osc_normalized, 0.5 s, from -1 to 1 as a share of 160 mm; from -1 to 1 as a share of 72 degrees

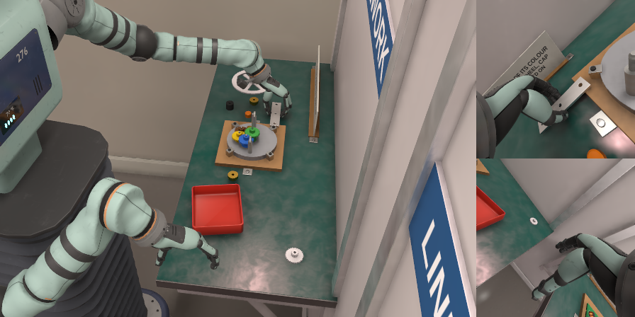R 408 -114 163, 0 0 -100, 96 26 0, 81, tips 13 -10 103, 18 89 104, 3 90 105. L 467 534 16, 1 -10 -99, -100 -10 0, 23, tips 13 -22 104, 20 -58 105, 6 -57 106. Base. Camera 614 -592 928, -16 70 -70, 97 23 1

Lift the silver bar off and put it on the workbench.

[0.000, 0.000, 0.000, 0.000, 0.000, 0.000, -1.00, 0.000, 0.000, 0.000, 0.000, 0.000, 0.000, 0.000, 0.000, 0.000, -0.001, -0.001, -0.002, -0.001, 0.001, 0.007, 0.33, -0.006, 0.080, 0.020, 0.005, -0.043, 0.007, -0.001, -0.054, 0.013, 0.000, 0.000, 0.000]
